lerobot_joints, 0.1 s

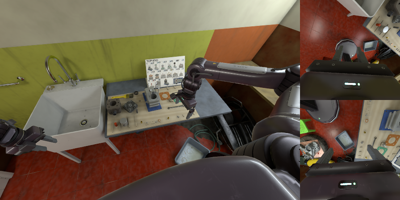R joints 93 72 -107 108 -77 -3 35, 418 -357 1096, -1 0 -100, 100 0 -1, 110. L joints 94 70 -107 95 -68 11 -46, 475 350 1104, 5 -23 -97, 31 -92 24, 43. Torso joints 947. Base. Head -22 50. Camera 128 -29 1653, 59 -24 -77, -37 -93 0
{"right_j1.pos": 93.4, "right_j2.pos": 72.4, "right_j3.pos": -106.9, "right_j4.pos": 107.6, "right_j5.pos": -76.7, "right_j6.pos": -2.9, "right_j7.pos": 34.8, "right_grip.pos": 100, "left_j1.pos": 93.7, "left_j2.pos": 70.1, "left_j3.pos": -107.1, "left_j4.pos": 95.1, "left_j5.pos": -67.9, "left_j6.pos": 11.0, "left_j7.pos": -46.2, "left_grip.pos": 39, "t1.pos": 946.9, "forward.pos": 0.0, "left.pos": 0.0, "turn_left.pos": 0.0, "pan.pos": -22.0, "tilt.pos": 50.0}

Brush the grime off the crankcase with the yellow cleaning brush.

{"right_j1.pos": 93.5, "right_j2.pos": 72.5, "right_j3.pos": -106.9, "right_j4.pos": 107.7, "right_j5.pos": -76.7, "right_j6.pos": -3.0, "right_j7.pos": 34.9, "right_grip.pos": 100, "left_j1.pos": 93.2, "left_j2.pos": 68.2, "left_j3.pos": -107.5, "left_j4.pos": 91.2, "left_j5.pos": -65.5, "left_j6.pos": 14.4, "left_j7.pos": -62.9, "left_grip.pos": 39, "t1.pos": 946.9, "forward.pos": 0.0, "left.pos": 0.0, "turn_left.pos": 0.0, "pan.pos": -22.0, "tilt.pos": 50.0}
